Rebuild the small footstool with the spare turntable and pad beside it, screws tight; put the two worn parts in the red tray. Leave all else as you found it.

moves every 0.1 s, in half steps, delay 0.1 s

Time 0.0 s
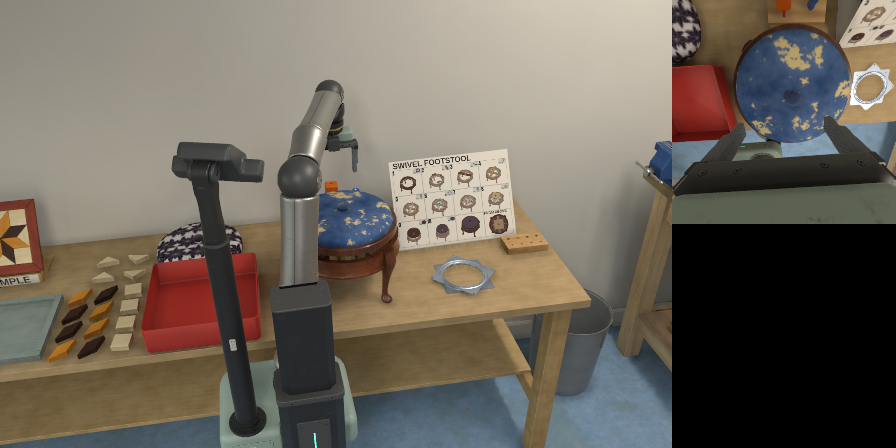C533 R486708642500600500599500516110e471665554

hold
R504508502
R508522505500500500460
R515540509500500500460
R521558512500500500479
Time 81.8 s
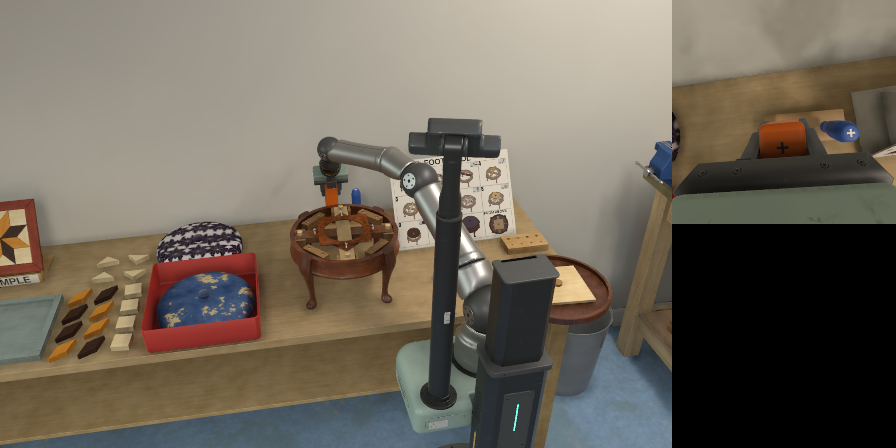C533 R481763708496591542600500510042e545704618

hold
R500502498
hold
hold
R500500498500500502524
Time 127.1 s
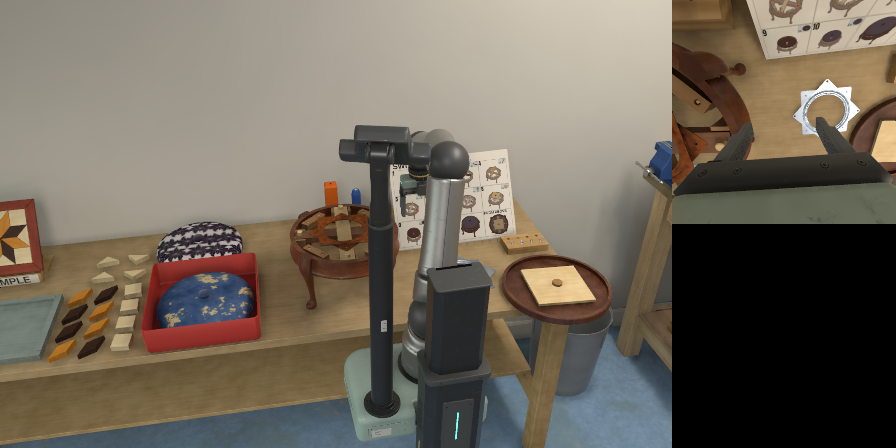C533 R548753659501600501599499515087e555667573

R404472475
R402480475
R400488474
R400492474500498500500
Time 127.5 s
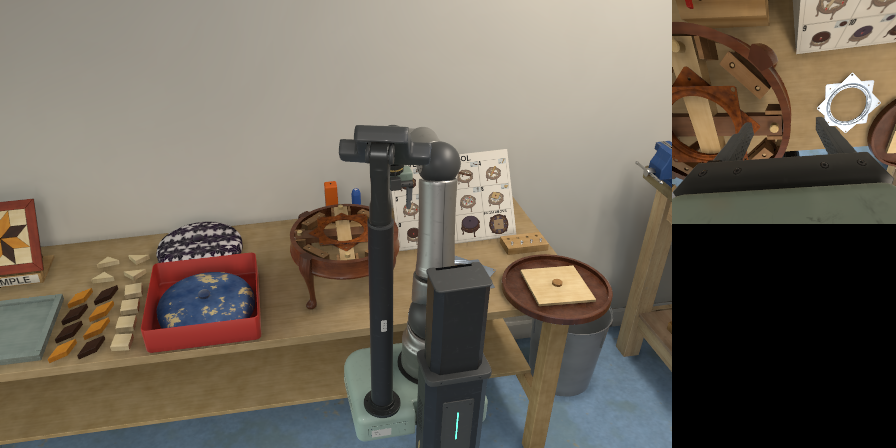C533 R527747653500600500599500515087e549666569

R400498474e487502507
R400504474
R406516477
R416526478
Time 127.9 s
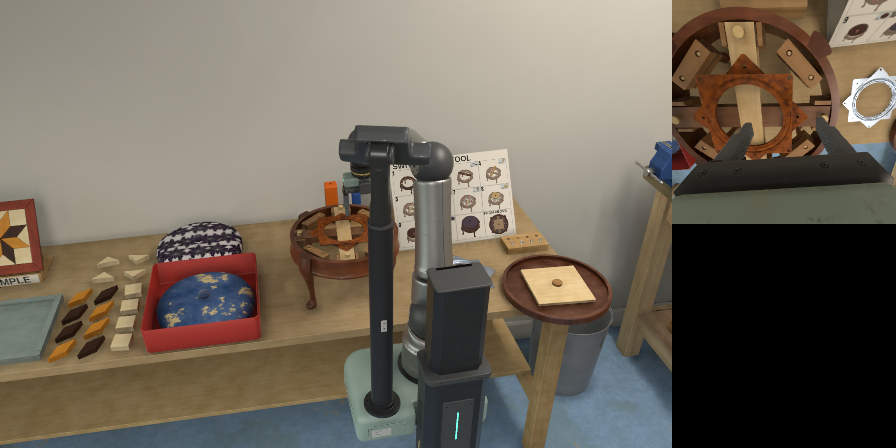C533 R504746647500600500599500516087e546666570

R447534486
R475536494
R494522498
hold
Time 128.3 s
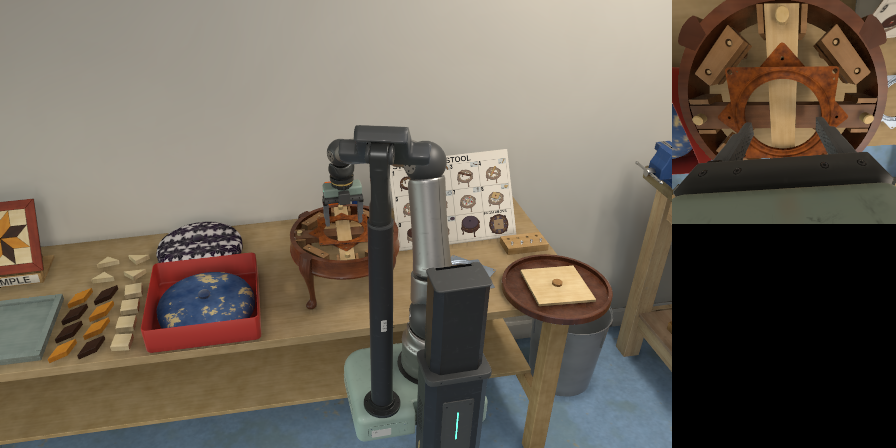C533 R492753644500600500599500516087e543668575

R500500500
hold
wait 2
R502500500
hold
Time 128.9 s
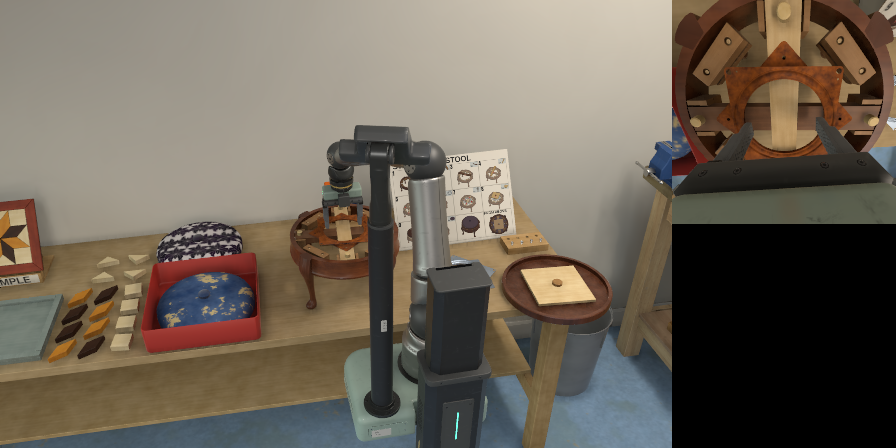C533 R492754644500600500599500516087e543668575

hold
hold
R500510500
R500520500
R500524500
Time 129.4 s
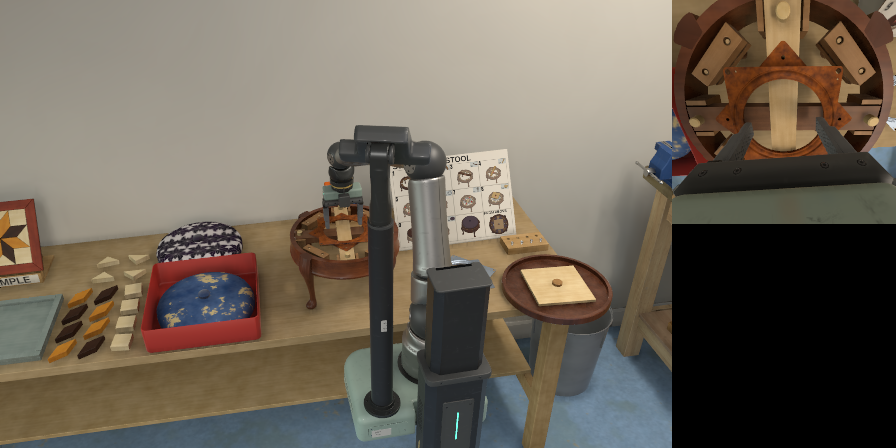C533 R492755644500600500599500516087e543668575

R500520500
R500512500
R500504500500500500519
R500502500
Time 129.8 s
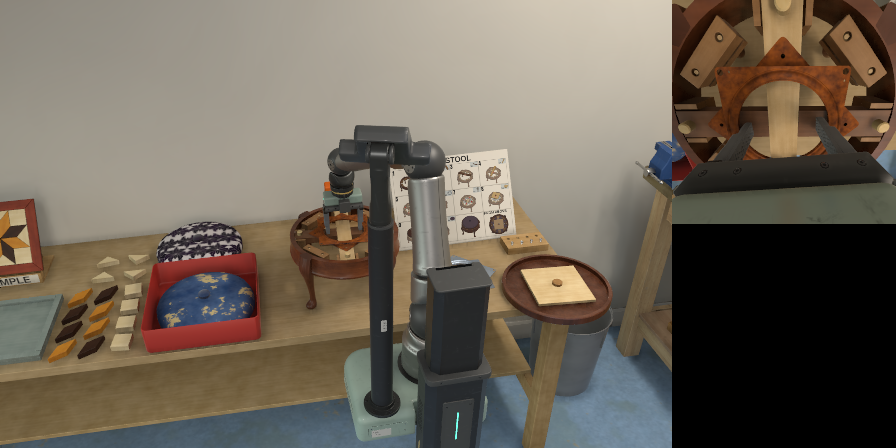C533 R492759644500600500599500516087e543669576

hold
hold
hold
hold
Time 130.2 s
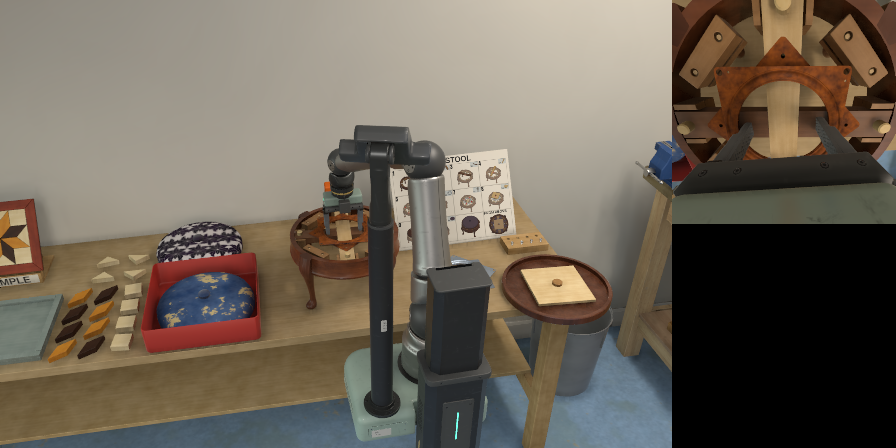C533 R492759644500600500599500516087e543669577

hold
hold
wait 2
R498480500
R490460499
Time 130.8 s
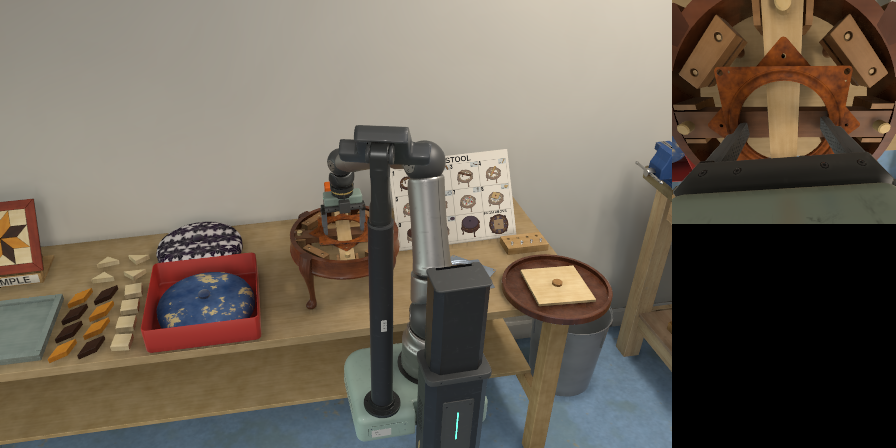C533 R492759644500600500599500516100e543669577

R463450489
R434456479
R412470473
R400484472
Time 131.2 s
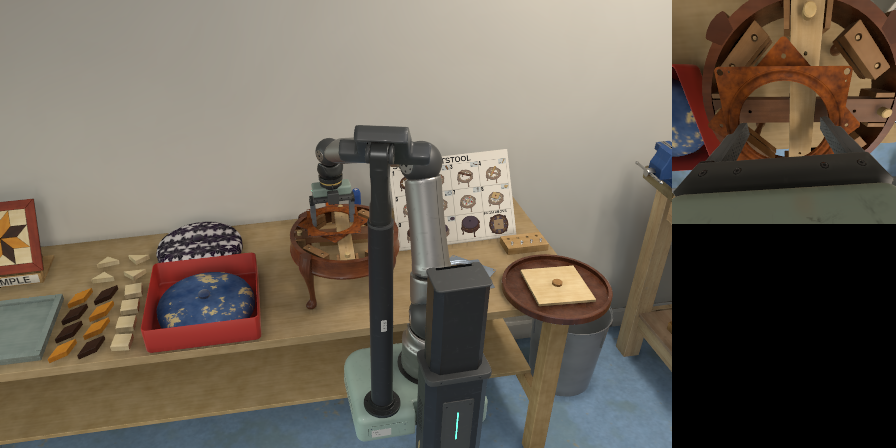C533 R482749641500600500599500516100e541668575

R395494470e465518537
R395498468
R395500468
R393502468
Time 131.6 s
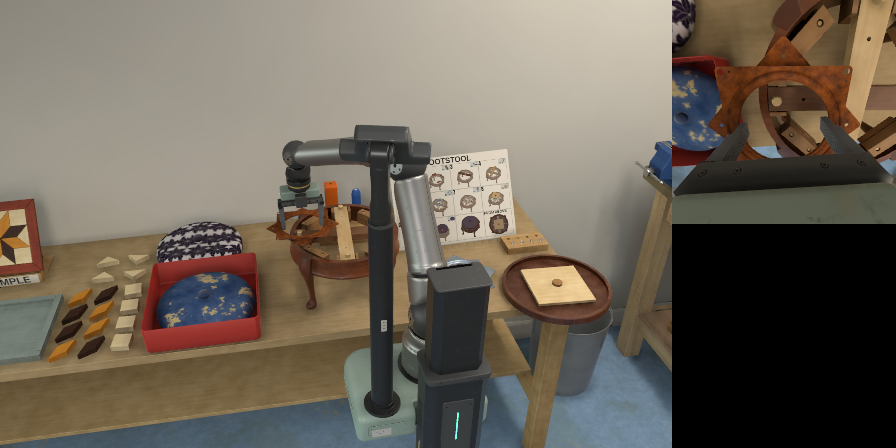C533 R459748635500600500599500516100e532672582

R395506470
R395510470
R397518468
R399526470
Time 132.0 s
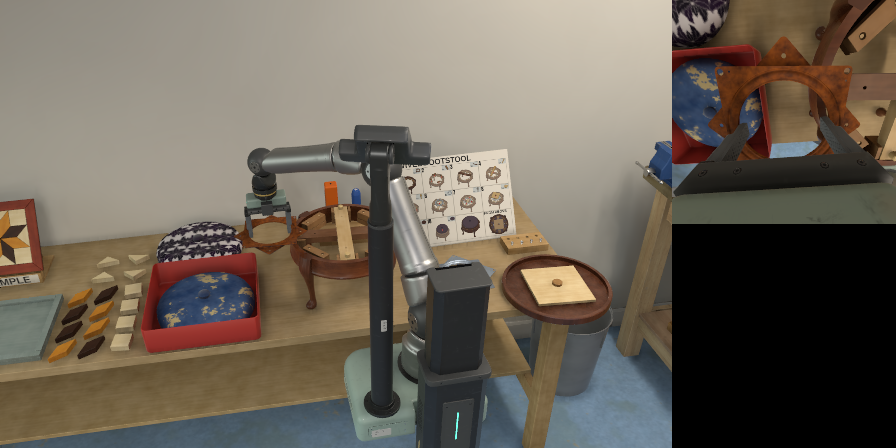C533 R435750628500600500599500516100e518679589

R401534470e425552520
R404542471
R406548473
R406550473
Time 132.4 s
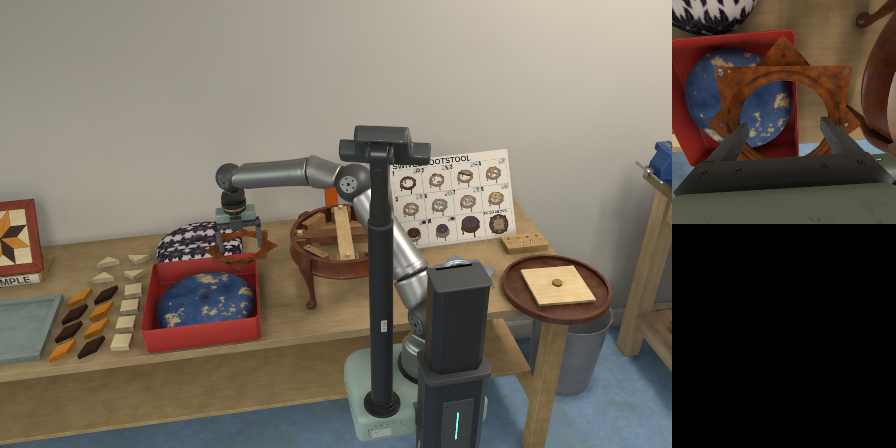C533 R414758621500600500599500516100e501690593

R408554473
R412558475
R420564476
R432568479
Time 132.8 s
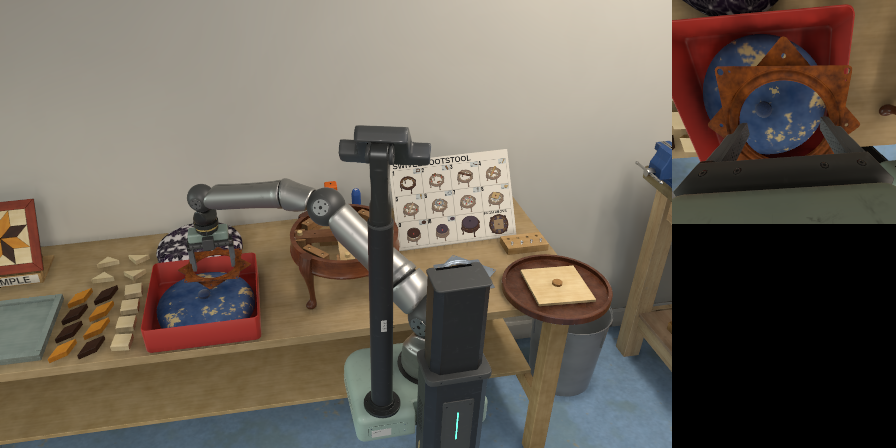C533 R394771615500600500599500516100e483706591

R455560487
R478546496
R494524502
hold
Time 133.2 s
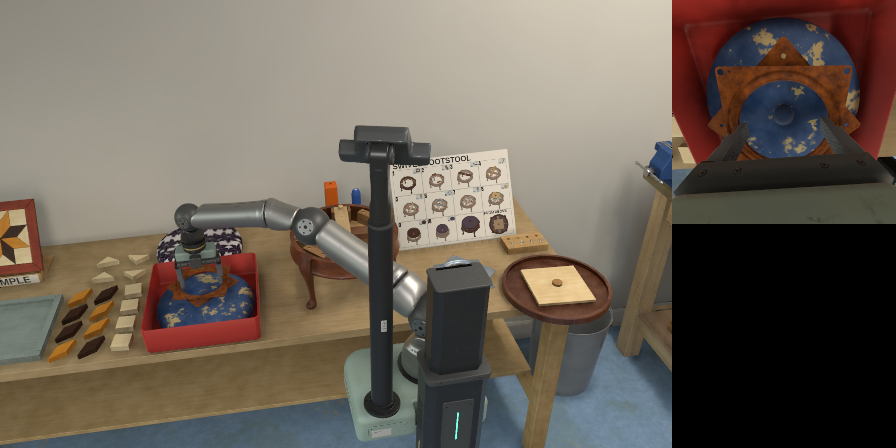C533 R386783613500600500599500516100e473718589

hold
hold
hold
R500520500
R500542500
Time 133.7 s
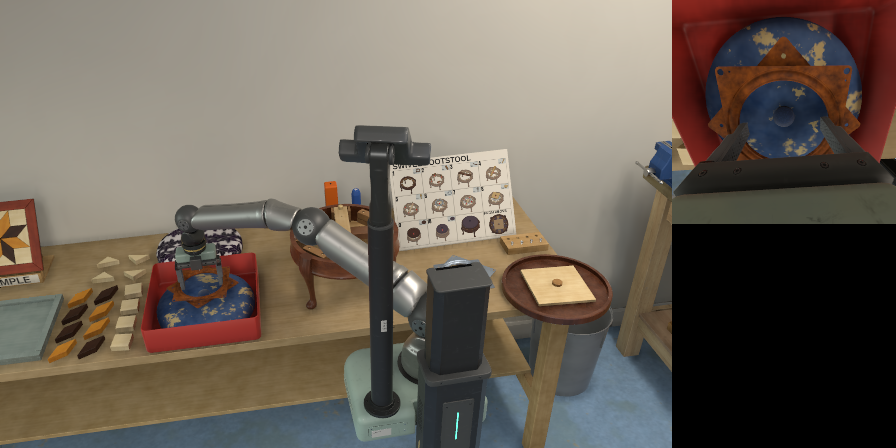C533 R386783613500600500599500516100e473719589

R500546500
R502536500
R500522500
hold
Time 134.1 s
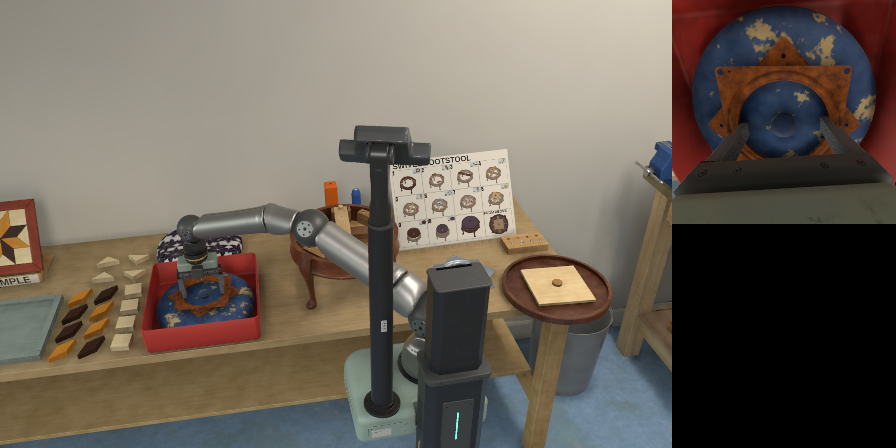C533 R385792613500600500599500516100e472721590

hold
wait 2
R500500500500500500492
hold
hold
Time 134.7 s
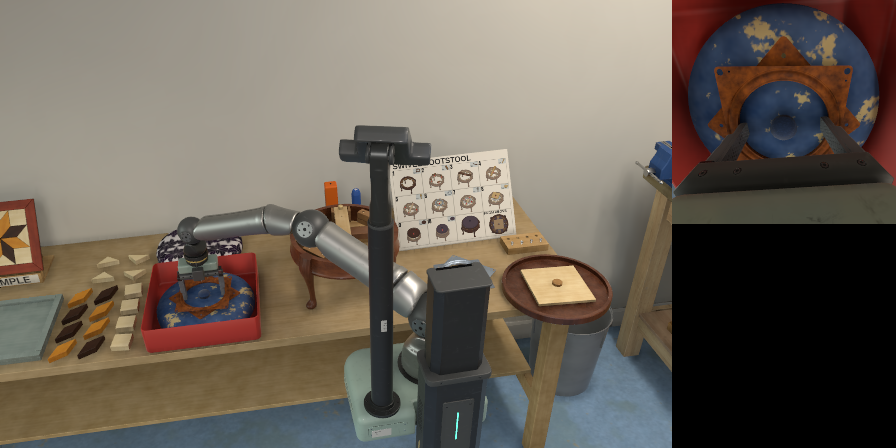C533 R386793613500600500599500516096e472721590

hold
R500498500
R500480500
R502460500e506490502
R512440501500500500503
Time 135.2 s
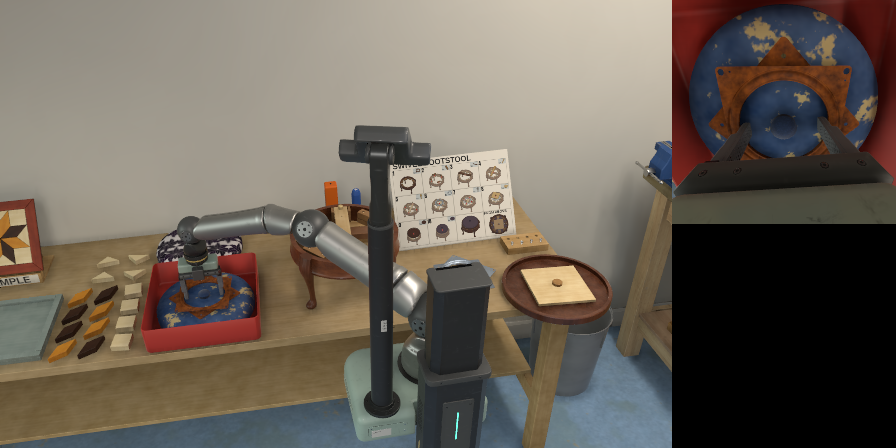C533 R385791613500600500599500516092e472721590

R527432506500500500496
R549430508
R569436513
R583442516
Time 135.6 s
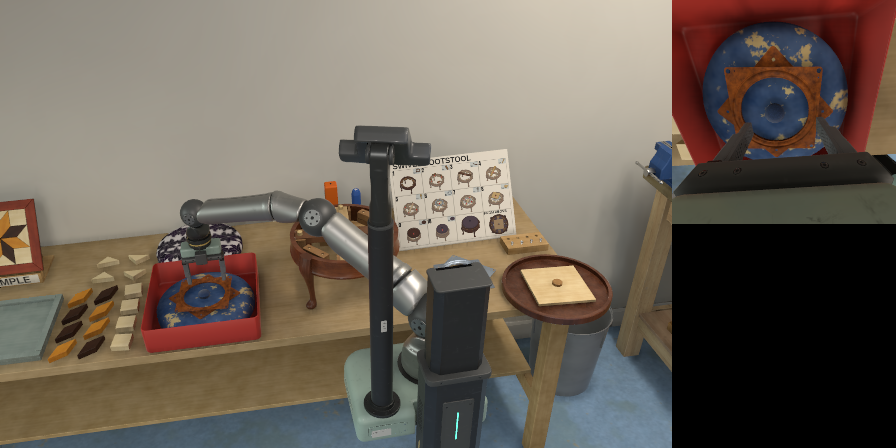C533 R391777614500600500599500516088e479711591

R587450513
R589454515
R589456515500498498500e580438502
R591456515
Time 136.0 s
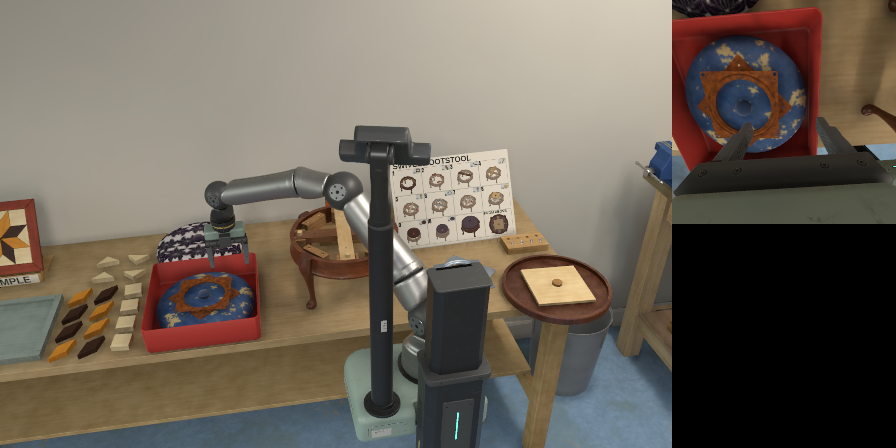C533 R410766617499600500599501516088e496693592

R591458515
R589458515
R590460517498500500500
R590462517
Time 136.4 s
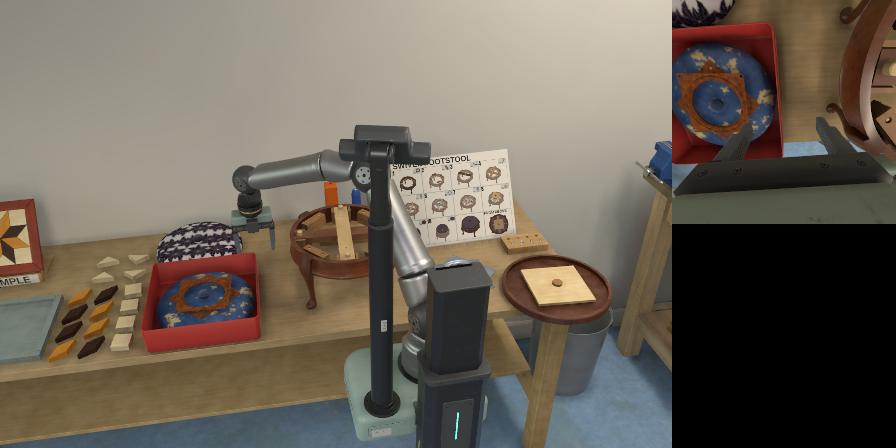C533 R430757621500600501599500517088e514681589

R585464515
R565474511
R545484509
R520492504
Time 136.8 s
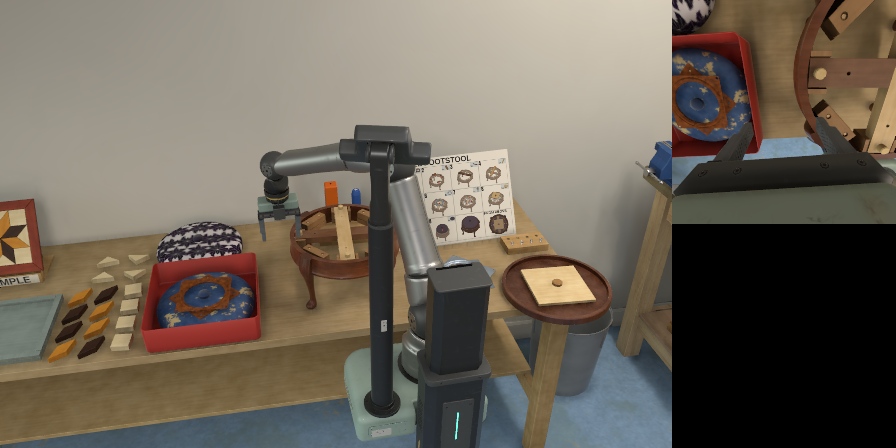C533 R448749624499600500598501517088e526673582

R506496502
hold
R500500500
B500498500
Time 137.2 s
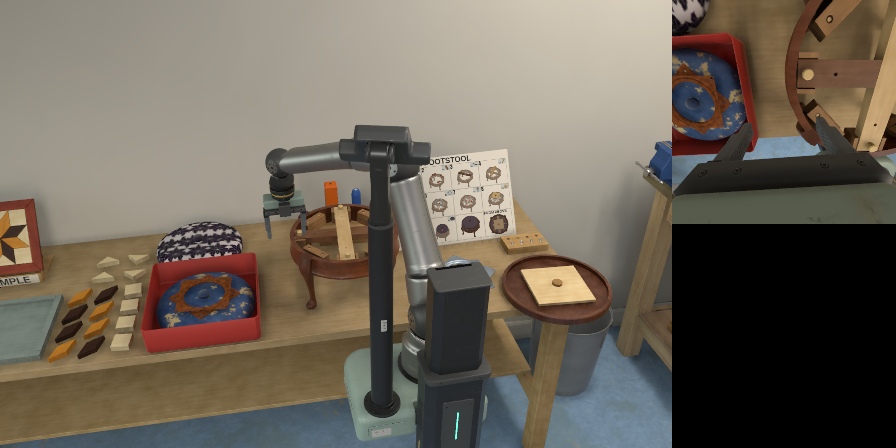C533 R451748624500600500599500517088e528672580

B499491500
B499477500
B500462500
B499451501
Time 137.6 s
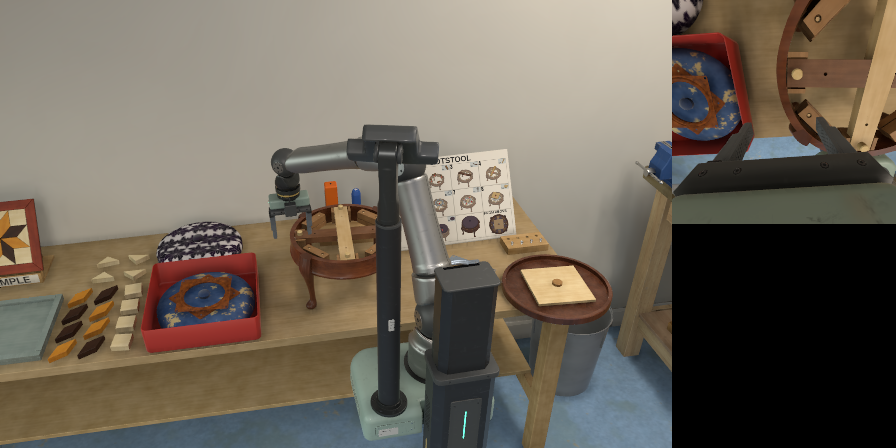C533 R457748625500600500599500517088e532672581

B498446501
B499446501
B499452500
B499464500
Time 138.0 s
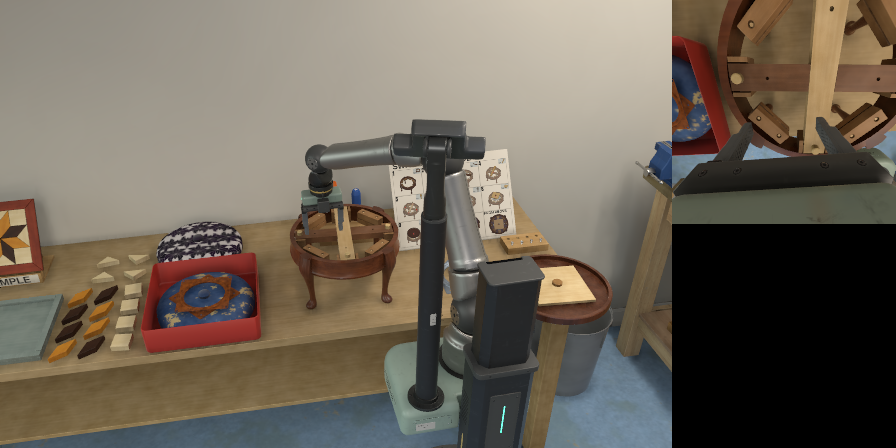C533 R480748629500600500598500517088e555672584

B499479500
hold
hold
hold
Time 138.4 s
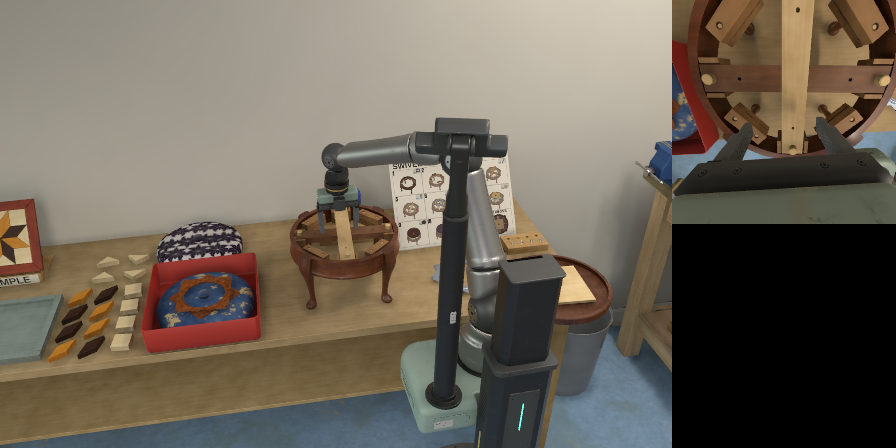C533 R488748629500600500598500517088e566672586

hold
hold
hold
R520500502
R545500507
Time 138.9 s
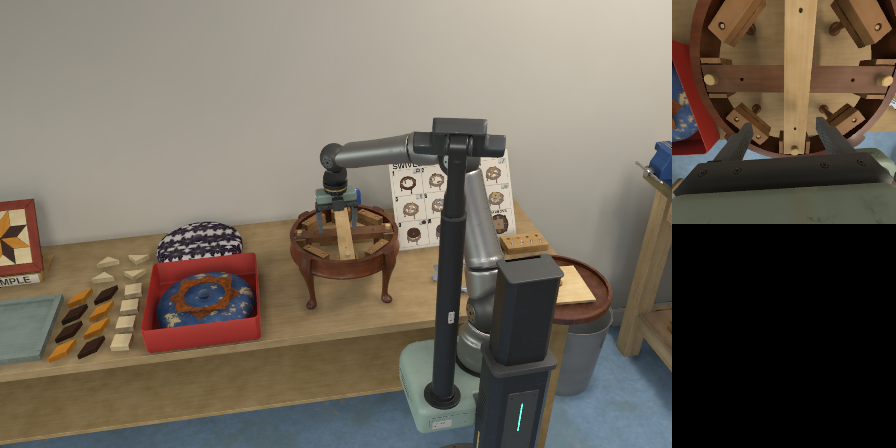C533 R488748629500600500598500517088e565672586

R573498510
R591498513
R601498512
R601500514500498500500
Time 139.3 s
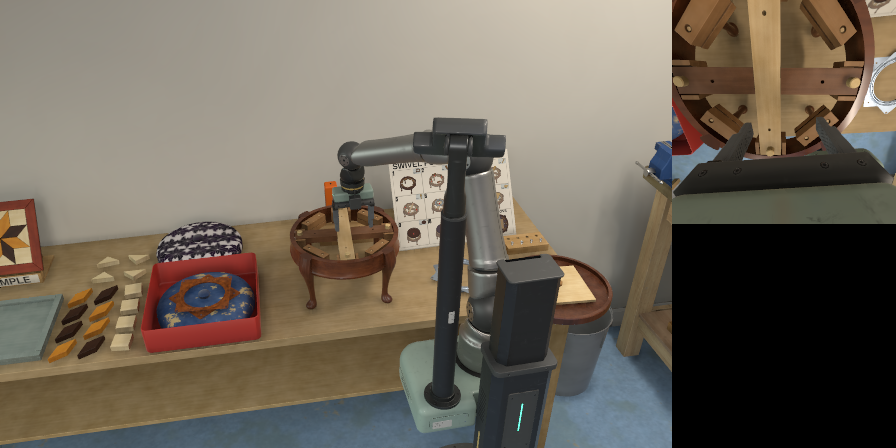C533 R502748631500600500598500517088e572668578

R603502514
R603502514
R604506516
R602514518
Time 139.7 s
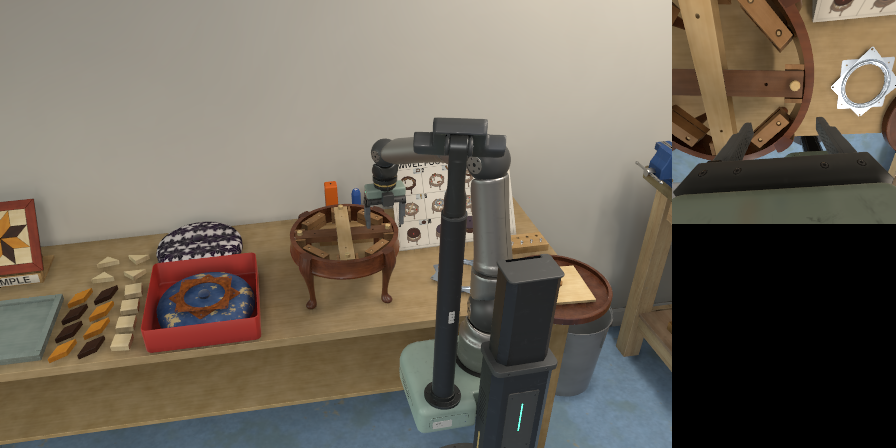C533 R525748634499600500598501518088e578664566

R600526518
R596536517
R590550519
R582560520
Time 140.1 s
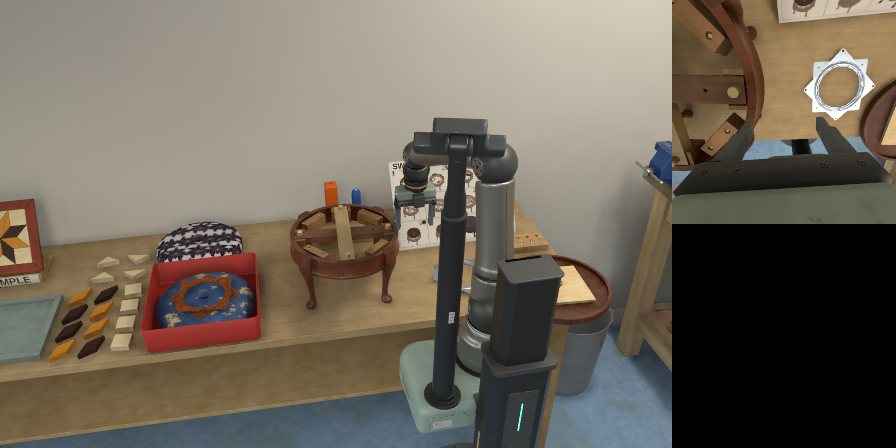C533 R547754638499600500598501518088e581663561

R576568520
R574570520
R572574521500498498500
R570576519
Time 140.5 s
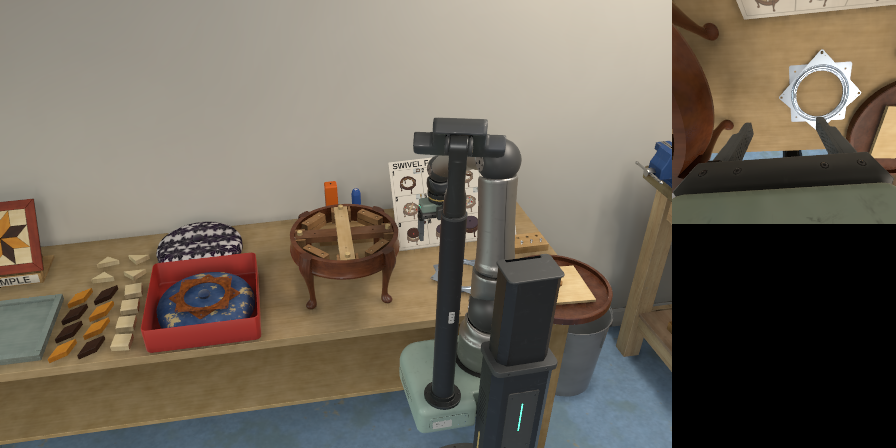C533 R564768643500600500598500518088e584664567

R567578515
R563580511e536520555
R555584508
R546582504
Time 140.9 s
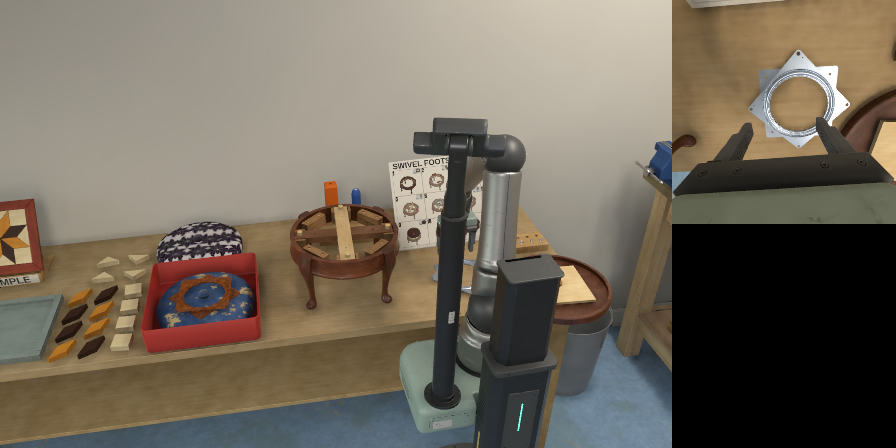C533 R579786646500600499598500519088e591668579

R528568500
R512548499
R504524500
hold
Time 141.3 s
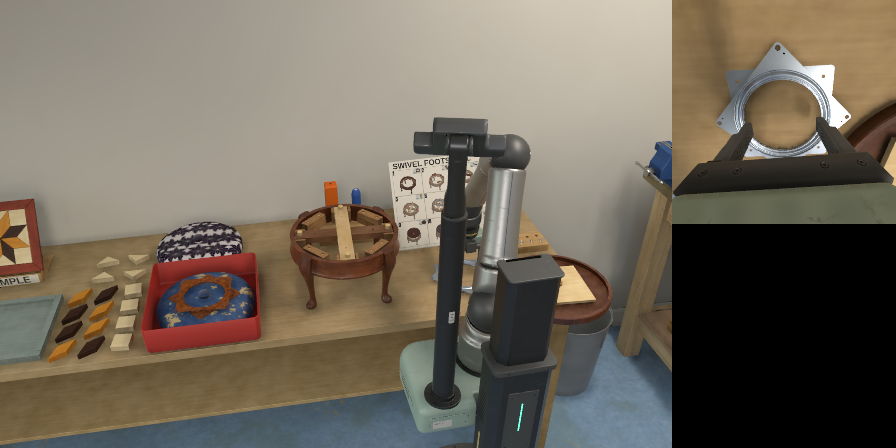C533 R586801647500600500598500519088e595673590

R500500500
hold
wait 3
R498500500
hold
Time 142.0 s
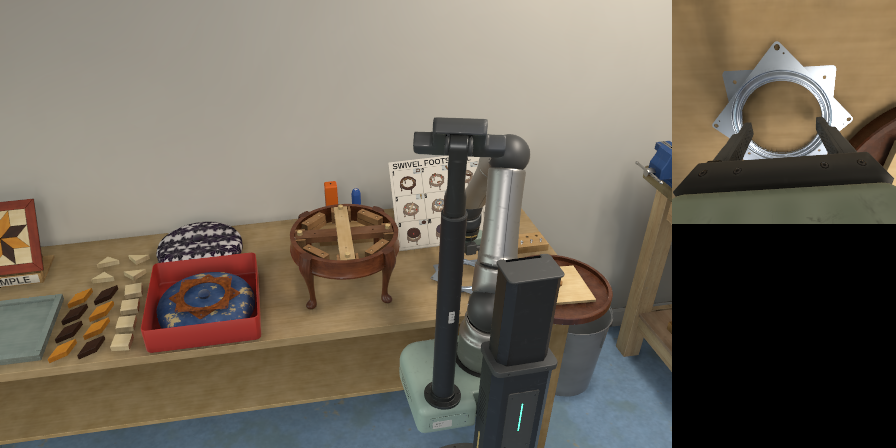C533 R586801647500600500598500519088e595673590

hold
hold
R498510498
R496520496
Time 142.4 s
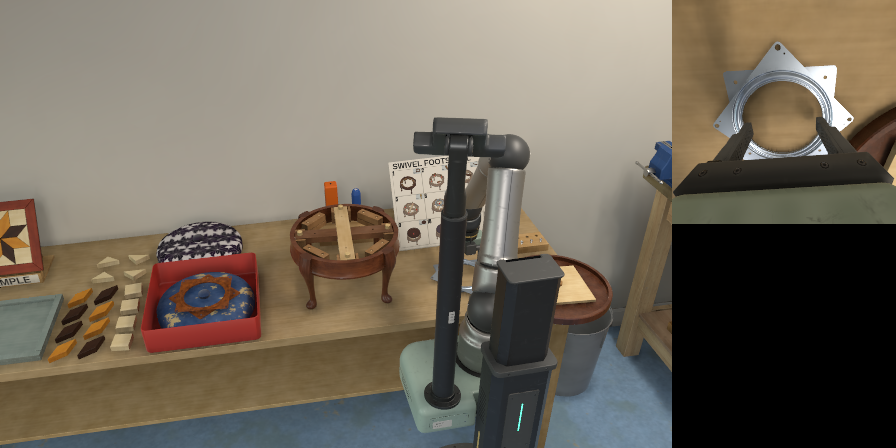C533 R586802647500600500598500519088e595673590

R496524496
R498520498
R500512500
R500504502500500500518
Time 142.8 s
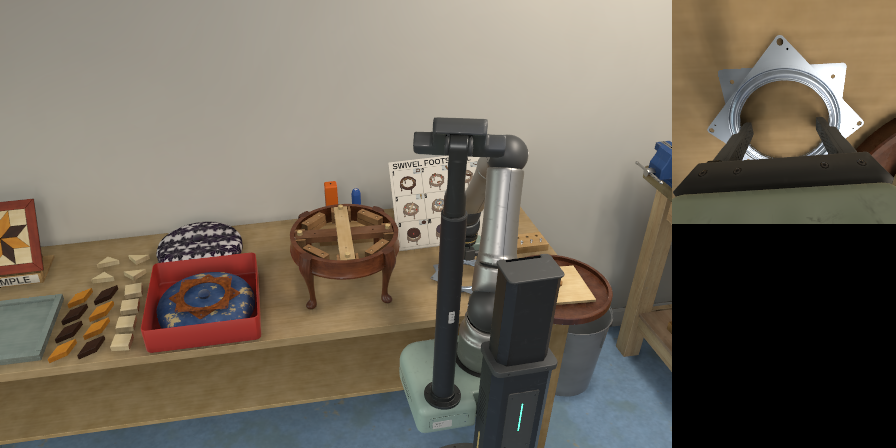C533 R585806646500600500598500519088e595675593

R500502500
R500502500
hold
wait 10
R500480500
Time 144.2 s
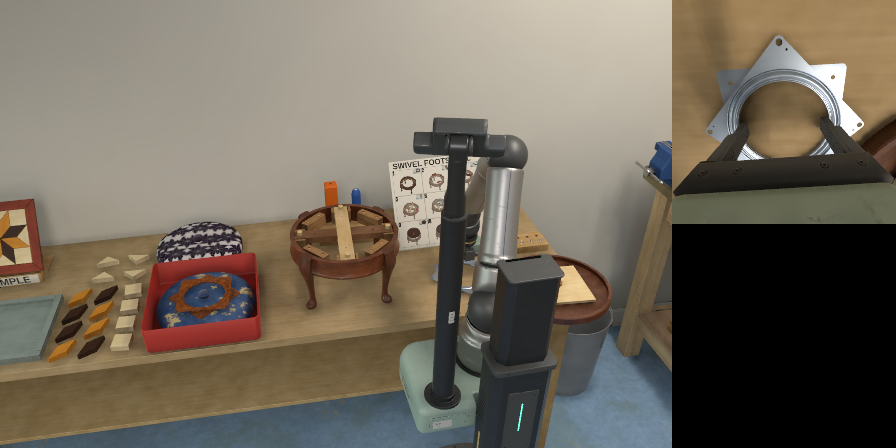C533 R585807646500600500598500519100e595675594

R498454500500496500500
R486426499500486500500
R476408500500478500500
R468398500500474500500
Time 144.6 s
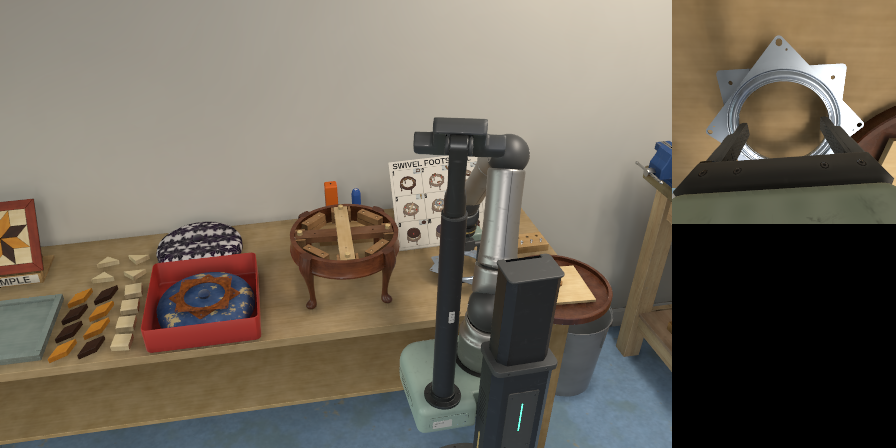C533 R583795646500600500597500526100e594671587

R462398501500474502500
R456400499500474502500
R454400500500476500500
R448404500500476500500
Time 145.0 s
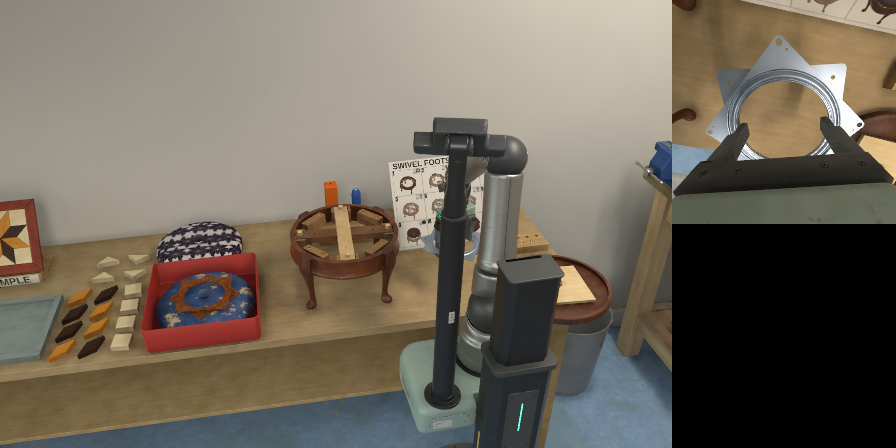C533 R575773646500600500590500545100e589665573

R440410501500478500500
R428420500500478500500
R416432498500478500500
R406450499500480500500
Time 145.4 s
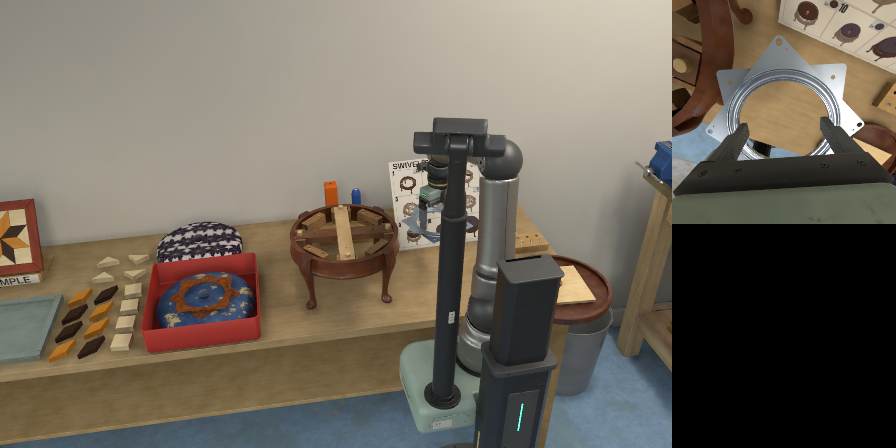C533 R560754646500600500580500559100e584663565

R400468498500482500500
R394482498500484500500
R392488498500486500500
R392492498500488502500
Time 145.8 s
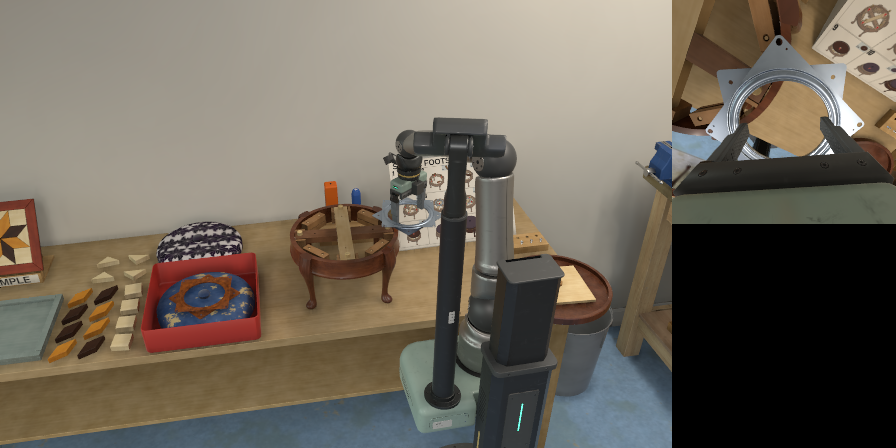C533 R538747645501600500572499570100e581664569

R392494498500488502500e487518559
R391498496500490500500
R392502498500490500500
R391508496500492502500
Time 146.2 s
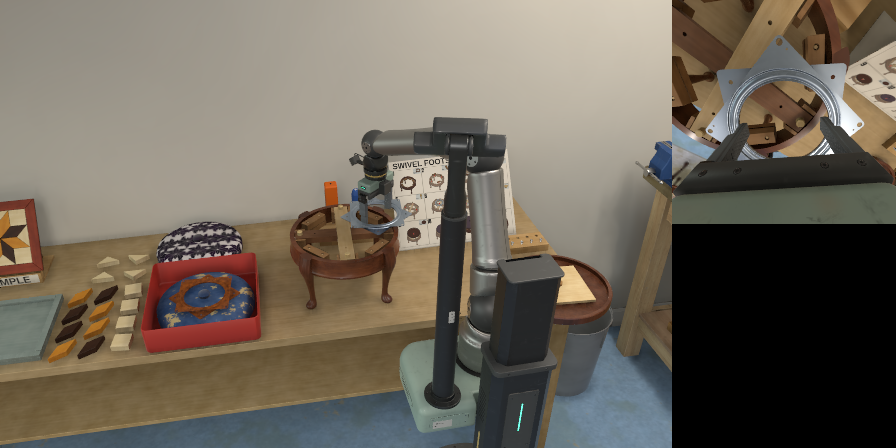C533 R514747645501600500566500575100e578668581

R398516498500494502500
R420528498500496500500
R446538498
R474540500
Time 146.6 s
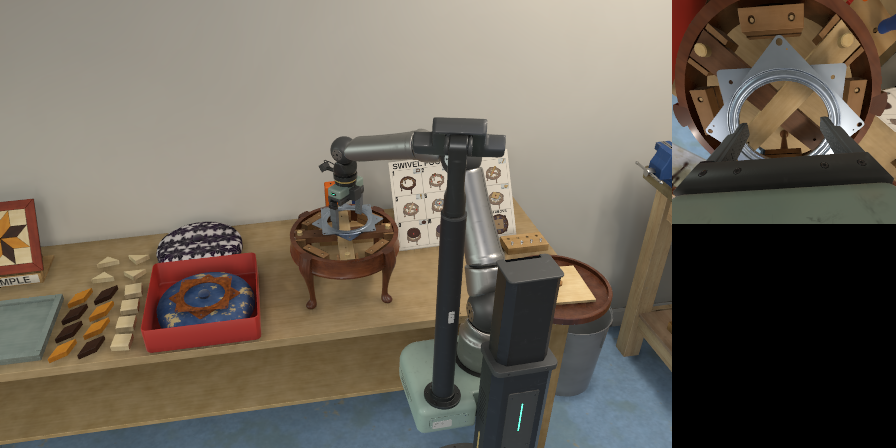C533 R494751644501600500563500578100e568675593

R494534500
R500518500
hold
hold
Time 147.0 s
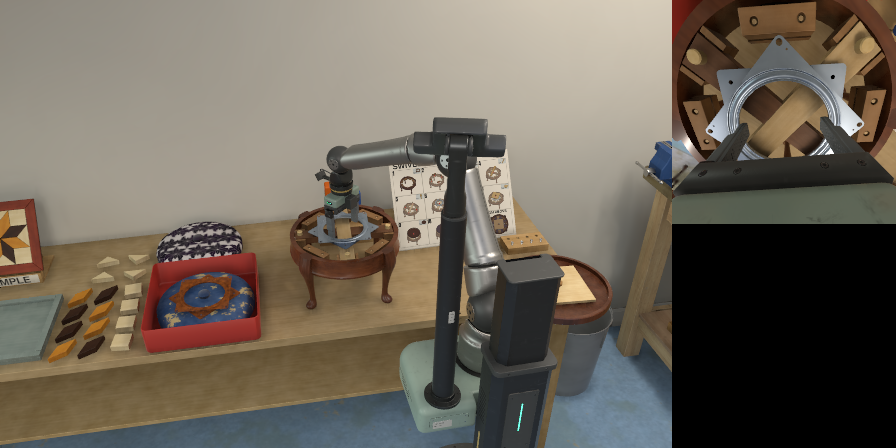C533 R492757644500600500563500578100e565677596

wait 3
R502502500500498500500
R502506500
R502508500
R500506500
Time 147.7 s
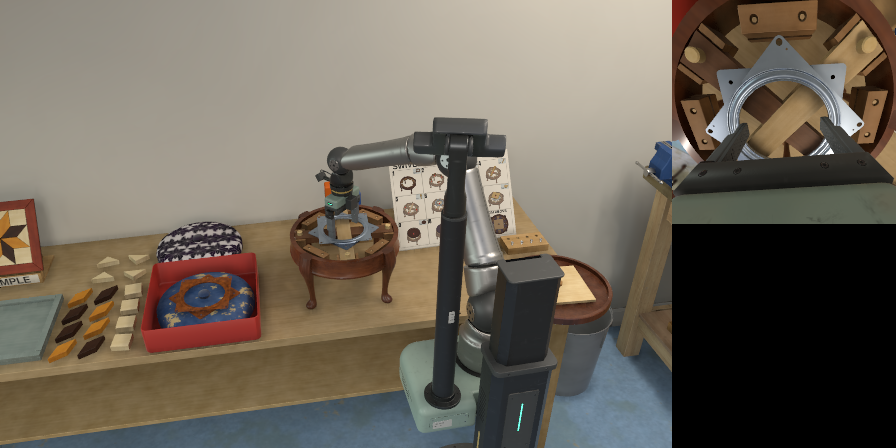C533 R492758644500600500562500579100e565677597

R500502500
hold
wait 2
R500500500500498500496
hold
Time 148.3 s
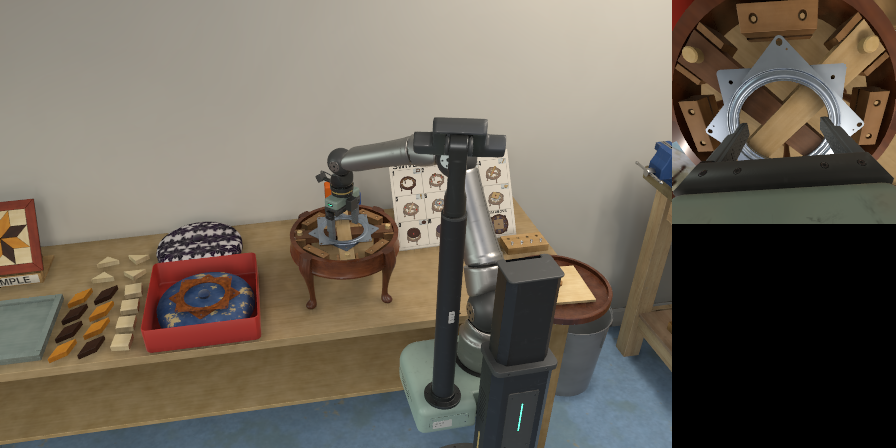C533 R492759644500600500562500579100e565677597

hold
hold
hold
R502486500
R506468502500502500500
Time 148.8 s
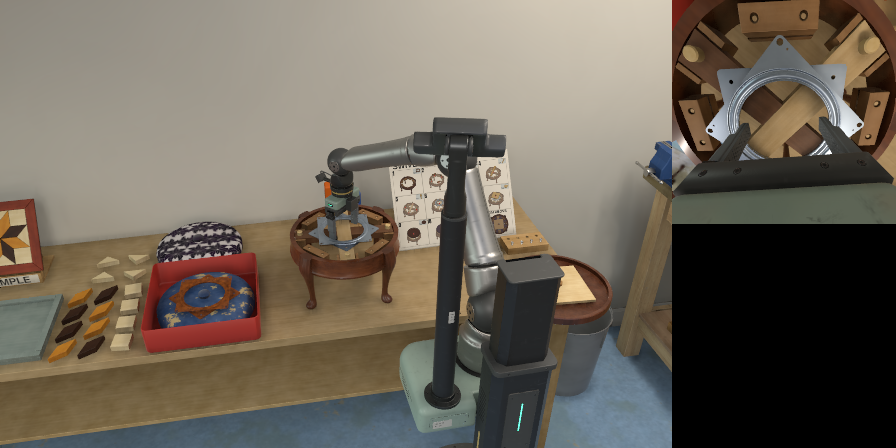C533 R492759644500600500561500579096e565677597

R531458506500508500500
R559458513498514500460
R586468521498516500460
R598482525500516500460
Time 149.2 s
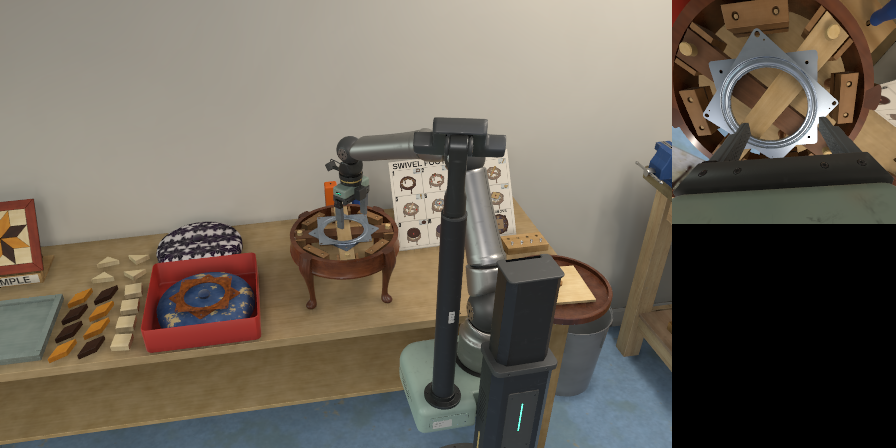C533 R501750646500600500567500574081e569674592

R602494526500514500460
R604498526500514500465
R604504526500516500500e536488475
R604506526500516500500
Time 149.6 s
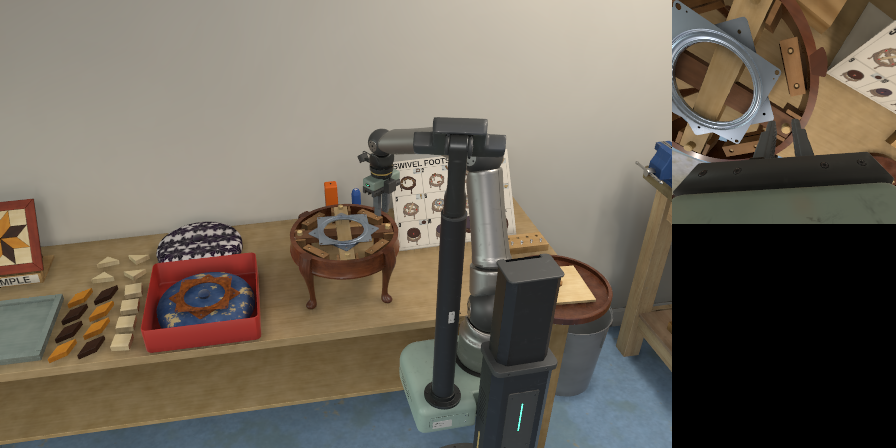C533 R524749652499600500575501566021e578669584

R604514526500514498500
R602520524500514498500
R600526526500514500500
R600532526500514500500
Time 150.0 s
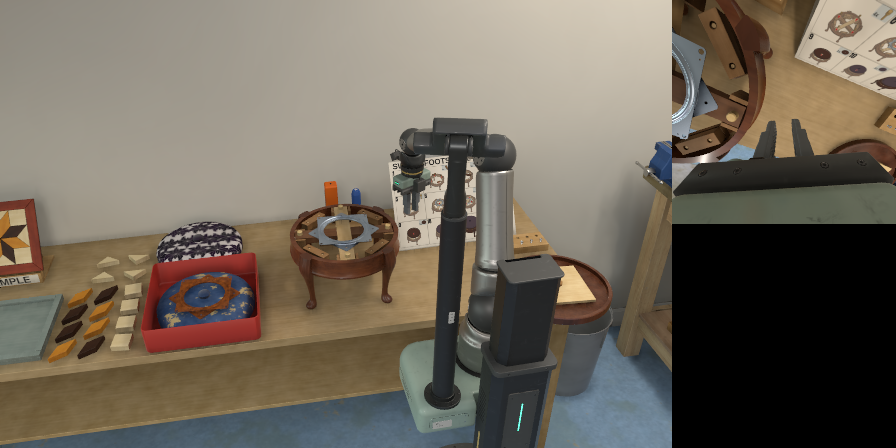C533 R546752658500600500582500557021e584668580

R598536525500514500500
R596538525500514498500
R598540527500514498500
R598540527500514500500
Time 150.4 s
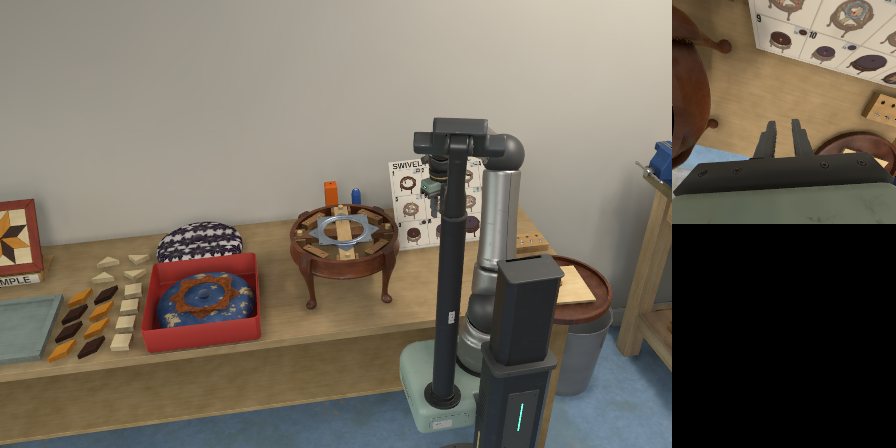C533 R568760663500600500588500548021e590668582

R598540525500516500500
R596540525500514500500e538516525
R596540525500514498500e542520527
R596540525502514498500
